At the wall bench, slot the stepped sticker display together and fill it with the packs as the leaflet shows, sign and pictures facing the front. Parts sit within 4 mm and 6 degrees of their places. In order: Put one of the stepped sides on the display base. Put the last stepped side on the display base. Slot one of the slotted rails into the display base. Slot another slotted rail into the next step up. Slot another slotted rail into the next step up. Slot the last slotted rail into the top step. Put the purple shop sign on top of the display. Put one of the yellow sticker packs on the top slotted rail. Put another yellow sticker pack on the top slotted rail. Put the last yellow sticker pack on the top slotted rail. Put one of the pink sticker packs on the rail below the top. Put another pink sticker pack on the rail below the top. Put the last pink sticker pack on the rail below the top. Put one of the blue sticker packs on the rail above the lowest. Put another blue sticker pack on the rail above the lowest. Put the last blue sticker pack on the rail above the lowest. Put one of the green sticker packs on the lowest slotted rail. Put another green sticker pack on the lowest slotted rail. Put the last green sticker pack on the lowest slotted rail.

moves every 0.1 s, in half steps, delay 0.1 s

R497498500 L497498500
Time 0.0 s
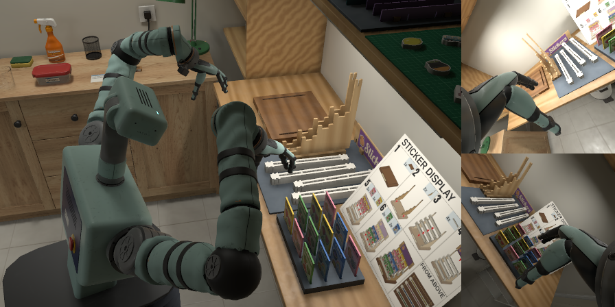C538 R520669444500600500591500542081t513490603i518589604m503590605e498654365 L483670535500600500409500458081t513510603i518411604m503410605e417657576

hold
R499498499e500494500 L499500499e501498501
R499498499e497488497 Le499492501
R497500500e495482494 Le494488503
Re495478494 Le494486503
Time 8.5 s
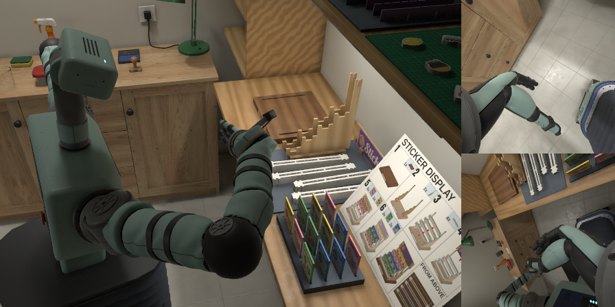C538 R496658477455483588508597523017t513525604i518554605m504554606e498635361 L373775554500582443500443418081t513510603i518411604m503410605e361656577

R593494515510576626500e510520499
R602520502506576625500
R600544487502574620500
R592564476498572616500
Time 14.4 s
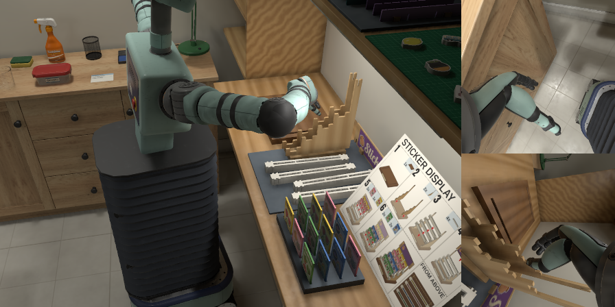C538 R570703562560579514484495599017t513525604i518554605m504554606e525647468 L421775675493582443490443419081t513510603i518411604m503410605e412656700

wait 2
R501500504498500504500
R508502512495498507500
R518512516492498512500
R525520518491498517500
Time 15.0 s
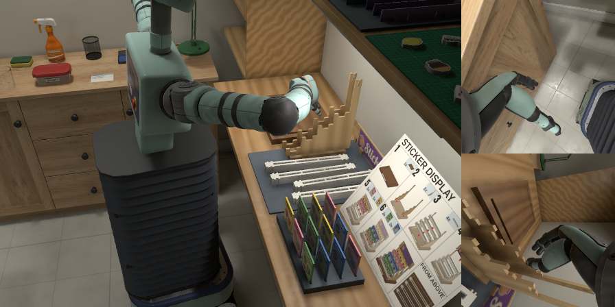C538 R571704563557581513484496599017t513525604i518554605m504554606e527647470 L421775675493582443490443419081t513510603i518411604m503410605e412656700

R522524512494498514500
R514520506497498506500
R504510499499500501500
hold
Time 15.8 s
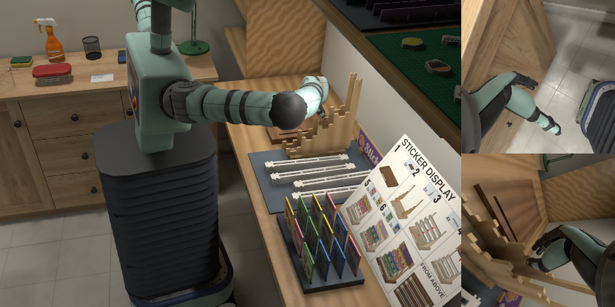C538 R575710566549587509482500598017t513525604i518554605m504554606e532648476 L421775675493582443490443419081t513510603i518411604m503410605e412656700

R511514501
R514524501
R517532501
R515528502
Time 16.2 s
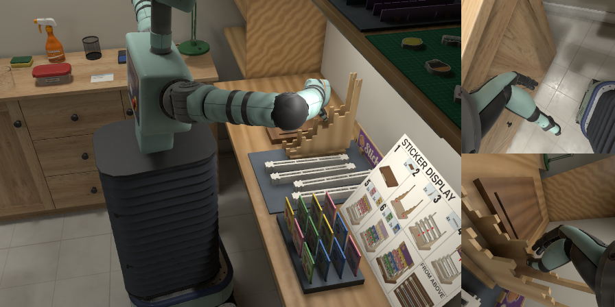C538 R578714567549587509482500598017t513525604i518554605m504554606e534650478 L421775675493582443490443419081t513510603i518411604m503410605e412656700

R511520501
R504508499
hold
hold
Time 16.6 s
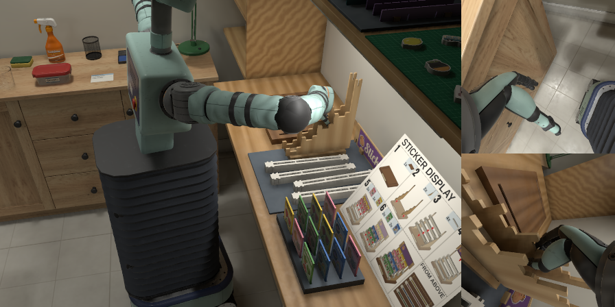C538 R581719567549587509482500598017t513525604i518554605m504554606e535653480 L421775675493582443490443419081t513510603i518411604m503410605e412656700

Rt499502501i501497500m500497500
hold
Rt500503500i500497500m500497500
R499498499t501505500i500497500m500497500
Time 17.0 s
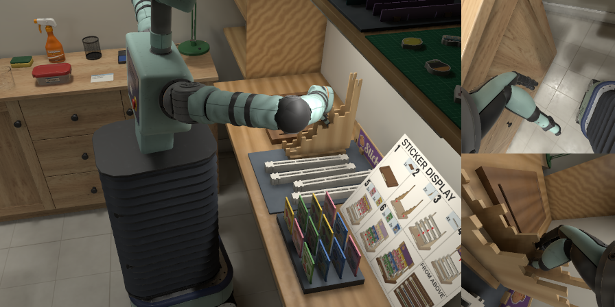C538 R581719567549587509482500598013t512526605i519552605m504552606e535653480 L421775675493582443490443419081t513510603i518411604m503410605e412656700

Rt501506500i500497500m500497500
Rt501505500i500497500m500496500
Ri499497500m500496500
Rt500502499i499497499
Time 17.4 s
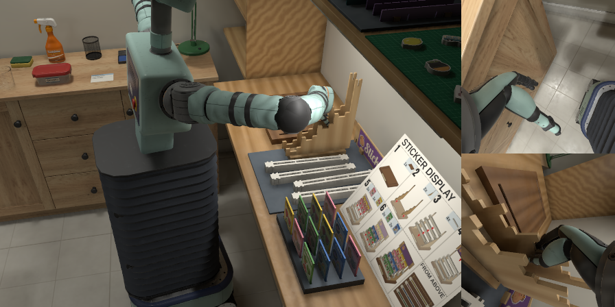C538 R581719567549587509482500598004t513531605i518548606m503548606e535653480 L421775675493582443490443419081t513510603i518411604m503410605e412656700

Rt500504499i500497500m500495499
Rt499505499i500497500m500494498
Rt499507498m500494497
Ri500496499m500496498
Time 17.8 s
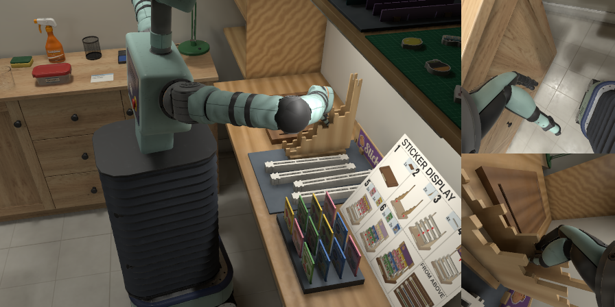C538 R581719567549587509482500598003t513531605i518546606m503546606e535653480 L421775675493582443490443419081t513510603i518411604m503410605e412656700

R499494499t499507498m500498498
R499482499t499508498i499497499
R499468501
R497458508e498480507
R493454522e502476514
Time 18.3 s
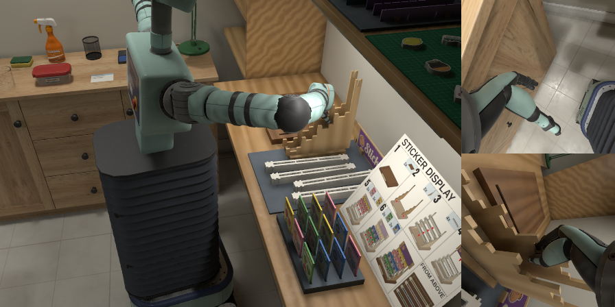C538 R581715568549587509482500598002t512531605i517546606m503547605e535650480 L421775675493582443490443419081t513510603i518411604m503410605e412656700

R486462556e515478537
R481472585501498499500e527480565
R478480601
R477484605
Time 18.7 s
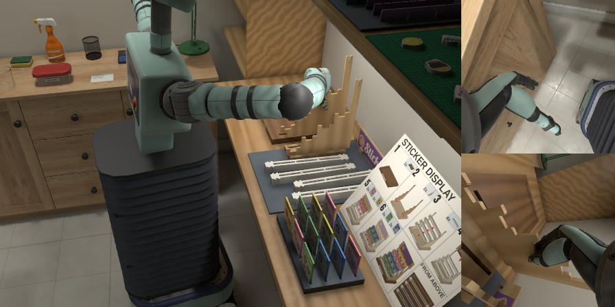C538 R578708579549586509482500598002t512532605i517547606m503546605e538647488 L421775675493582443490443419081t513510603i518411604m503410605e412656700

R475484606503500497500
R475484606
R475486606504498499500
R475490606504498499500
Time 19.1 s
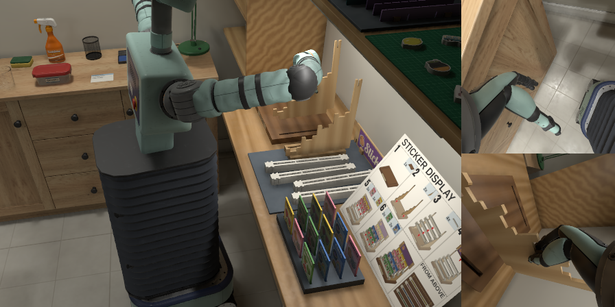C538 R573705606550586510481499598002t512532605i517547606m503546605e544646513 L421776676493582443490443419081t513510603i518411604m503410605e412656700

R477494605503498497500e500506600
R475496606504498496500e493508602
R475500606e485514603
R476504604
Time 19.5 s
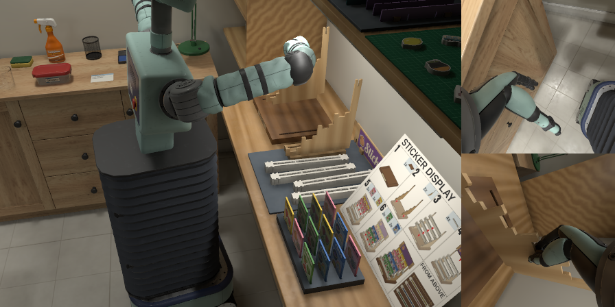C538 R568705631551585512480498598002t512532605i517547606m503546605e542648535 L421776676493582443490443419081t513510603i518411604m503410605e412656700

R479510590
R483518570
R490522539
R495524513
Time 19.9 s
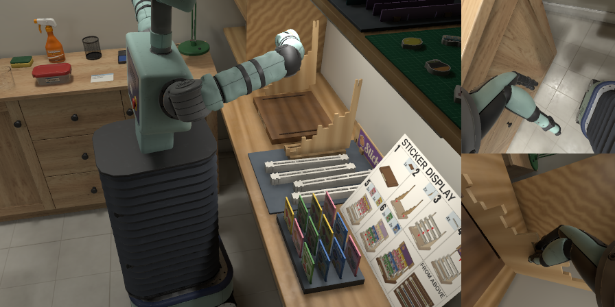C538 R564709649551585512480498598002t512532605i517547606m503546605e538653551 L421776676493582443490443419081t513510603i518411604m503410605e412656700

R499514499
hold
hold
hold
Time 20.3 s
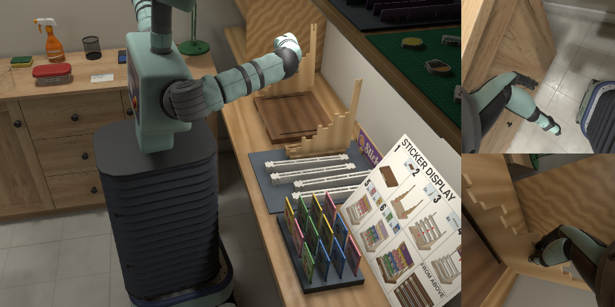C538 R564712650551585513480497598002t512532605i517547606m503546605e538655551 L421775675493582443490443419081t513510603i518411604m503410605e412656700

hold
hold
hold
hold
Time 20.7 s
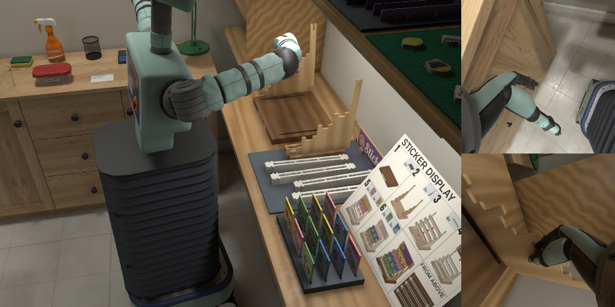C538 R564712650551585513480497598002t512532605i517547606m503546605e538655551 L421776676493582443490443419081t513510603i518411604m503410605e412656700

hold
R497500497499500501500
R497504497496498504500
R497506497496498504500
R497508497496500504500
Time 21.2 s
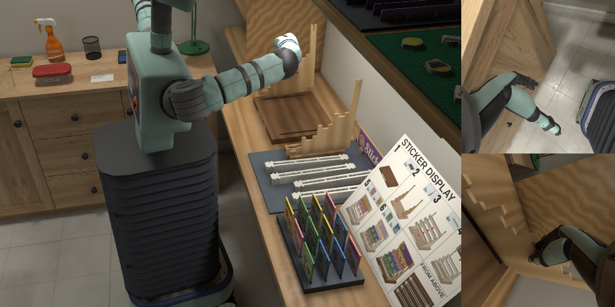C538 R564713650550586512480498598002t512532605i517547606m503546605e538656552 L421776676493582443490443419081t513510603i518411604m503410605e412656700

R497508497
R497508497
R497506497501500501500
R499506496501500504500
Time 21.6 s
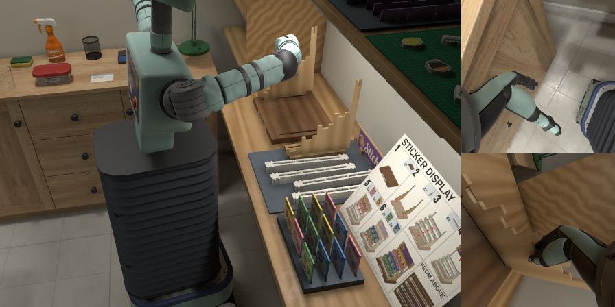C538 R563715650548587510480500598002t512532605i517547606m503546605e537658553 L421776676493582443490443419081t513510603i518411604m503410605e412656700

R502508496500500506500
R503510497498500504500
R501512499
R499512499
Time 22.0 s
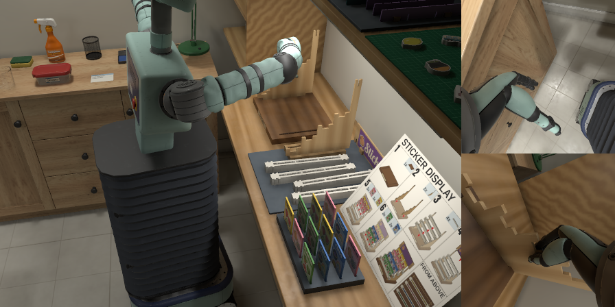C538 R564718650545589510480500598002t512532605i517547606m503546605e538660553 L421775676493582443490443419081t513510603i518411604m503410605e412656700

hold
hold
R499498496
hold
hold
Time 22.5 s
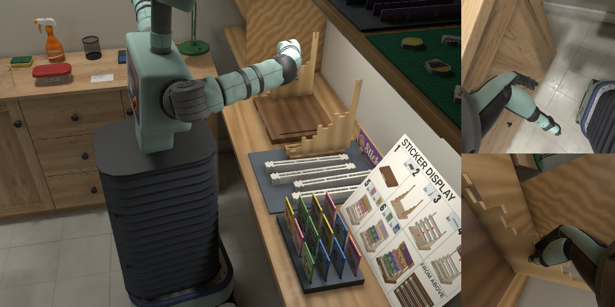C538 R564720650545589510479500598003t512531605i518547606m503547606e538662553 L421776676493582443490443419081t513510603i518411604m503410605e412656700

Rt500501500i501500500m500499500
Rt501500500i500499500m500499500
Rt500499500i500501500m500501500
R497496497t500499500i499502500m500502500
R493486495t500498500i500503500m500503500
R487474495t500497500i500503500m500503500
R480462493t500493499i500507499m500507499e499470496
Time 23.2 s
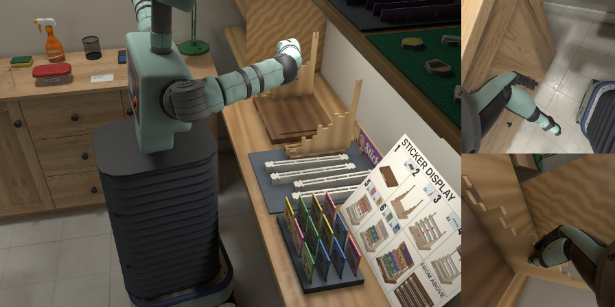C538 R563718650545589510480500598008t512529606i517550606m503550606e538660553 L421776676493582443490443419081t513510603i518411604m503410605e412656700

R476456489t500495499i500505499m500505499e499462493
R478454479t501497499m501503500e504464480
R485458465e509466468
R496468436e517466441
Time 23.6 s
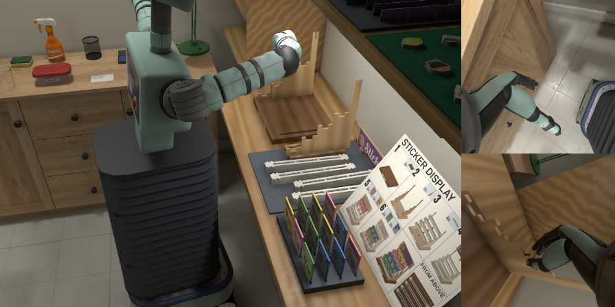C538 R559710647546588510479500598018t512524604i517554605m503554605e538653550 L421776676493582443490443419081t513510603i518411604m503410605e412656700

R504476407e521464416
R509482391e520472406
R512486389500500500500i501499500e514478400
R512490389500502500500
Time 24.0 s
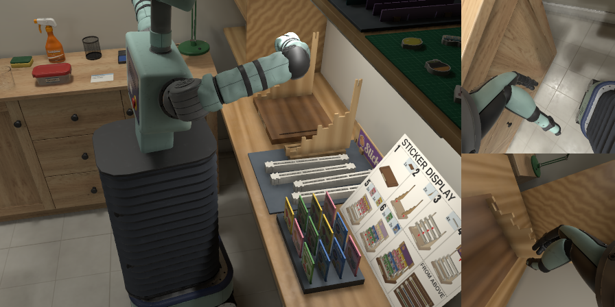C538 R561705624546588511479499598018t513524604i517555605m504554605e543644527 L421775675493582443490443419081t513510603i518411604m503410605e412656700

R515492389
R516492390499502499500
R518496389
R521498389
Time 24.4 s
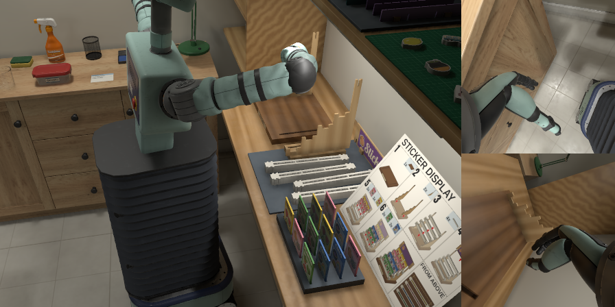C538 R564703604547587510481499598017t513524604i518554605m504554605e543643510 L421776676493582443490443419081t513510603i518411604m503410605e412656700

R521500389499502499500
R521502389
R523504389e460502412
R525504391e457504420
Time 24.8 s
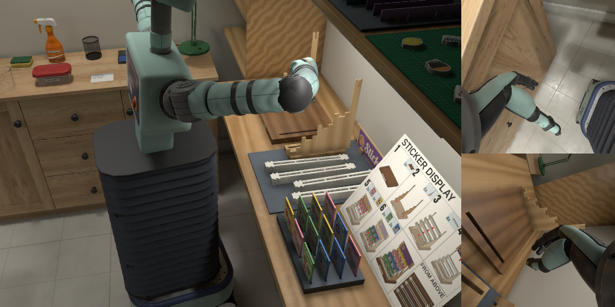C538 R569704580548587510481499598017t513524604i518554605m504554605e537643488 L421775675493582443490443419081t513510603i518411604m503410605e412656700

R526508395499502499500
R525512409
R523516427
R519520458
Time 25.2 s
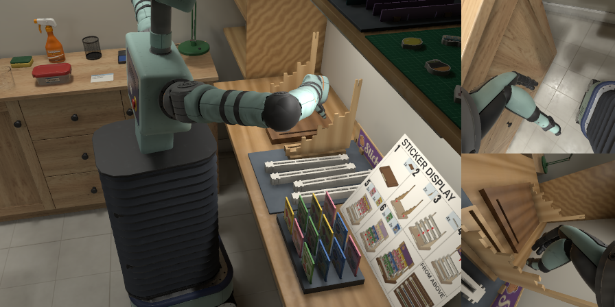C538 R575706559549587510482499598017t513524604i518554605m504554605e528646472 L421775675493582443490443419081t513510603i518411604m503410605e412656700

R515520487
R507512499
R503502500500500500500
hold
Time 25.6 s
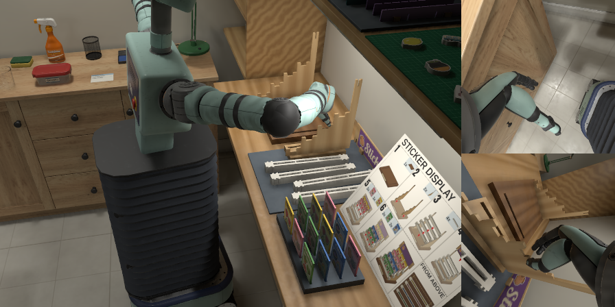C538 R578710556549587509482500598017t513524604i518554605m504554605e527648469 L421775675493582443490443419081t513510603i518411604m503410605e412656700

hold
hold
hold
R501506501
R506516503
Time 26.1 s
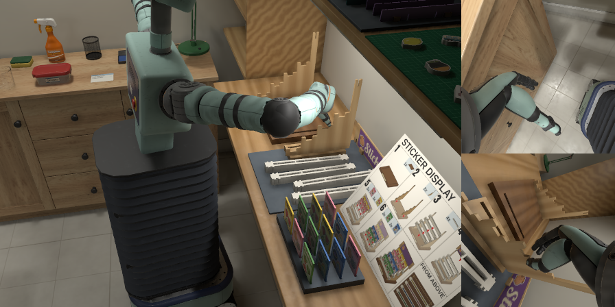C538 R578710556549587509482500598017t513524604i518554605m504554605e528649470 L421775675493582443490443419081t513510603i518411604m503410605e412656700

R513524502
R518530502
R515528502
R511520501
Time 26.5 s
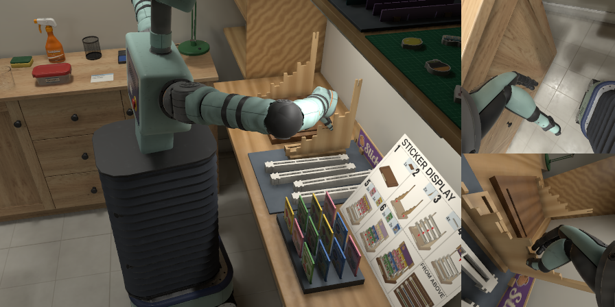C538 R581716557548587509482500598017t513524604i518554605m504554605e530652472 L421775675493582443490443419081t513510603i518411604m503410605e412656700

hold
R499500499
hold
hold
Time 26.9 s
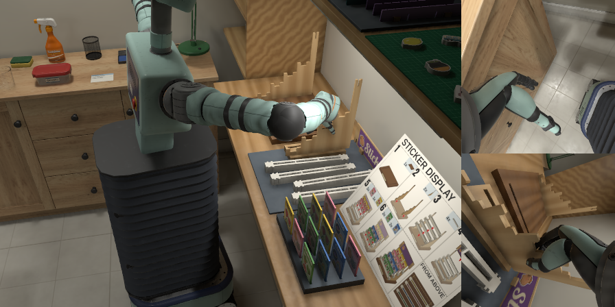C538 R582719557549587509482500598017t513524604i518554605m504554605e531653473 L421775675493582443490443419081t513510603i518411604m503410605e412656700

R499496499t500504500i500497500m500497500
Rt500503501
Rt500504500i500497500m499497500
Rt500505500i500497500m500497500
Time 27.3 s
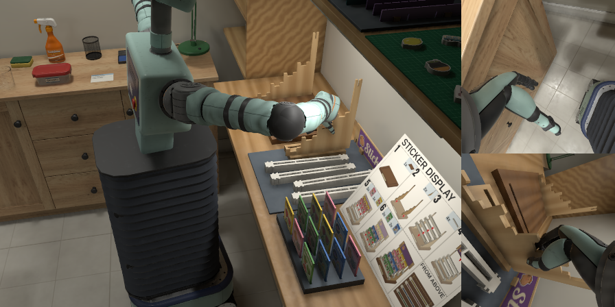C538 R582719557549587509482500598012t513527605i518551605m504552605e531653473 L421775675493582443490443419081t513510603i518411604m503410605e412656700

Rt500506500i500497500m500497500
Ri500497500m500497500
Ri500497500m500497500
Rt500502499m500497500
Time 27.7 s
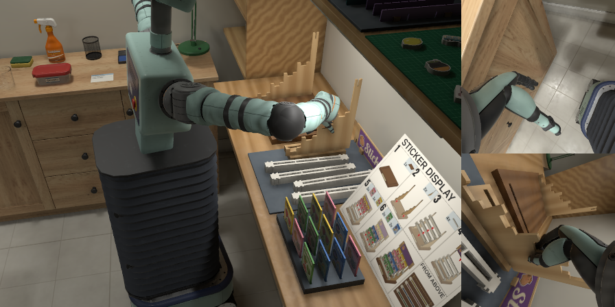C538 R582719557549587509482500598004t513531605i518548606m503548606e531653473 L421775675493582443490443419081t513510603i518411604m503410605e412656700

Ri499497500m500496500
Rt499502499
Rt499504499i499497500m500496499
Rt499507498i499496499m500495498
R499496499t500509498
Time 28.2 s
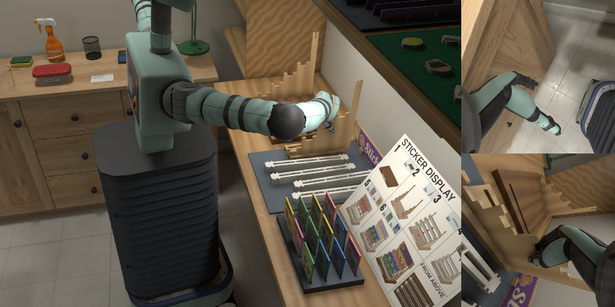C538 R582719557549587509482500598003t512531605i517546606m503546606e531653473 L421775675493582443490443419081t513510603i518411604m503410605e412656700

R499484499t500510497i501501500m501497498
R497470500e496482501
R495456507
R493450520
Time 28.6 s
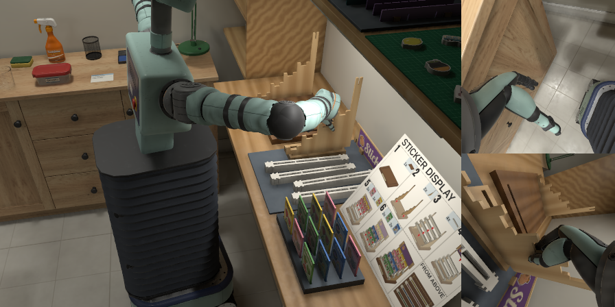C538 R582716557549587509482500598002t512532605i518548606m504547606e530652473 L421775675493582443490443419081t513510603i518411604m503410605e412656700

R486454550503500497500t499501499i500498499m499497498
R481462580504498496500t498500500m499496498
R477474597503498494500m499495498
R476486598503498494500t498503499m500495497
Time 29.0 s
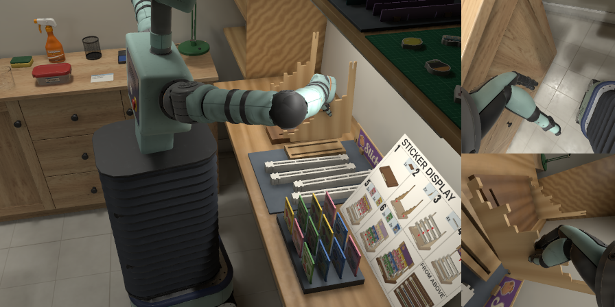C538 R580706570550586511481498598003t512531605i518548606m503546605e535646482 L421775675493582443490443419081t513510603i518411604m503410605e412656700

R475504585t499506499e530490568
R477522567t499508497m501497498
R486528538
R494524511
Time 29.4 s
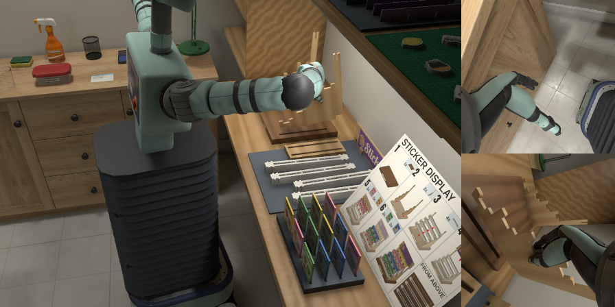C538 R575709588552585512480498598002t512531605i518548606m503545604e540646494 L421776676493582443490443419081t513510603i518411604m503410605e412656700

R497514497
hold
hold
hold
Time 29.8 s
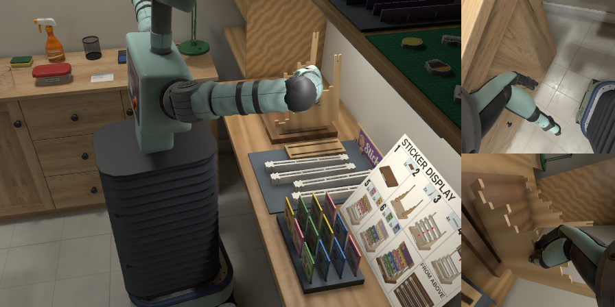C538 R575712588552585512480498598002t512532604i518548606m503545605e541648495 L421775675493582443490443419081t513510603i518411604m503410605e412656700

hold
hold
hold
hold
